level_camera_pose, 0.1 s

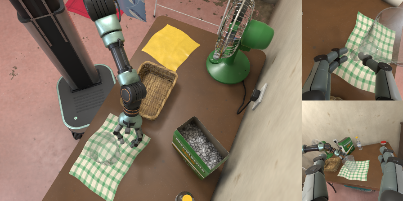R -521 728 150, 98 13 -14, -17 31 -93, 126, tips 0 -75 146, 12 74 147, -12 74 147. L -139 985 254, -17 82 -54, -98 -9 17, 25, tips 0 22 145, 12 -20 146, -12 -20 146. Camera 1087, -4 91 40, 100 5 0
R370682288598513486483531407126t500500500i500500500m500500500 L465746313483582446402491517025t500500500i500500500m500500500

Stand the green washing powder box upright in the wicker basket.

L465746313483582446402491517030t500503500i500498500m500497500
